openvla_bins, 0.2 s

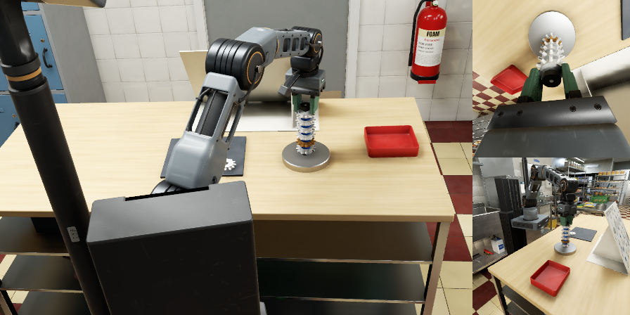R 190 -141 1446, 9 82 57, -89 -19 41, 36. Base. Camera 1747, -8 -81 -57

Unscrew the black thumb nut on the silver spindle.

128 128 128 136 201 179 96 128 128 128
